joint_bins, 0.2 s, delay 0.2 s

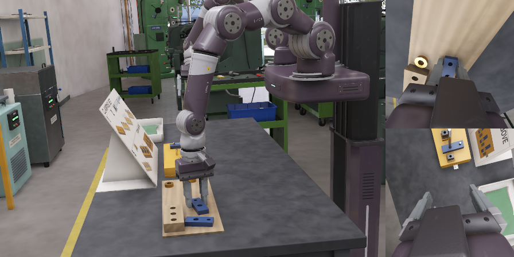R joints 37 27 40 77 31 55 -149, 411 -337 203, 7 48 -87, 100 -3 6, 94. L joints 24 55 32 76 0 18 -99, 430 353 19, 0 0 -100, -97 -26 0, 34. Torso joints 823. Base. Camera 445 1486 506, -2 -97 -24, -100 3 -6

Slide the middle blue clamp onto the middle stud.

128 128 128 128 128 128 128 254 129 127 129 129 133 127 123 58 128 128 128 128
